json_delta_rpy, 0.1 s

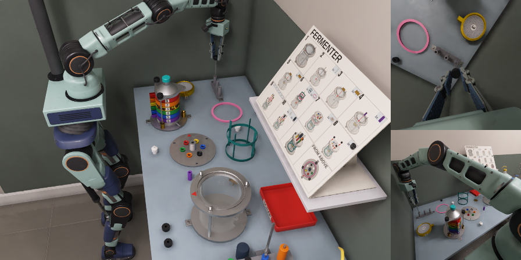R 645 292 186, 0 0 -100, -71 71 0, 25. Base. Camera 235 -1204 1065, 15 73 -67, 98 -20 0

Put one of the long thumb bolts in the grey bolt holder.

{"arm": {"position": {"x": 0.0, "y": 0.0, "z": -0.3}, "grip": 0.30}}
